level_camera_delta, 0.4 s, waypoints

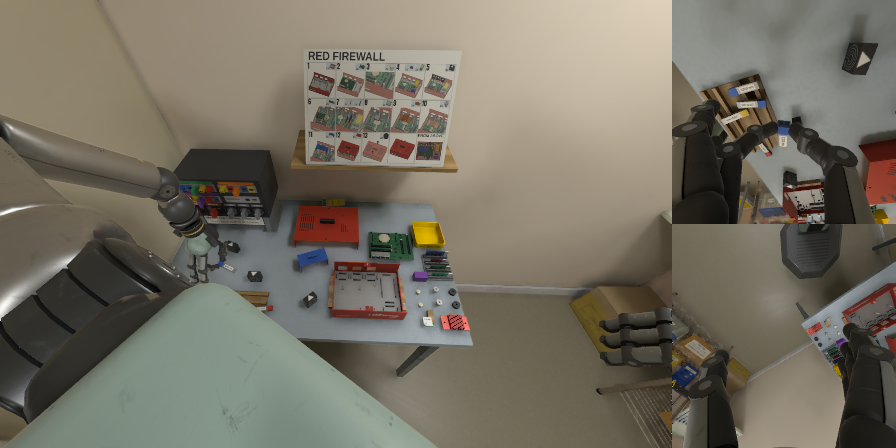R 410 327 45, 0 100 0, -83 0 56, 126, tips 0 -75 145, 23 74 147, 0 74 147, -23 74 147. L -371 670 410, 10 99 -6, 40 2 92, 10, tips 0 14 145, 23 -78 145, 0 -14 147, -23 -81 143. Base. Camera 1656, 0 76 64, 100 0 0

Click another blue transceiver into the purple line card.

R500500500 L483477535502434493490t500493497i500500500m500511496r500503502 B500500500
